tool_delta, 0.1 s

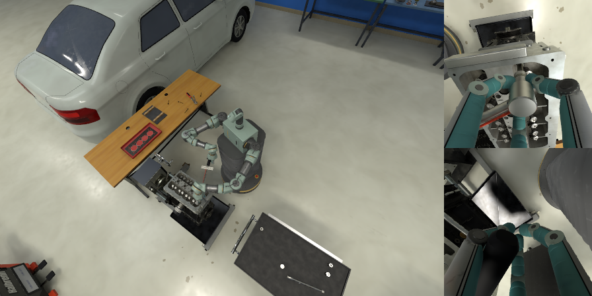R -237 1627 784, -15 99 -3, 96 13 -25, 7, tips 0 -14 148, 9 5 147, -9 5 146. L -320 1539 390, -12 98 -14, -23 -16 -96, 15, tips 0 20 145, 11 -6 145, -13 -5 145. Base. Camera 2515, -7 87 49, 100 9 0

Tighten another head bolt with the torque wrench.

R501517498501500503493t499514494i500500499m501499500 L499501499500500502511t501465477i470525469m527521476 B500500500
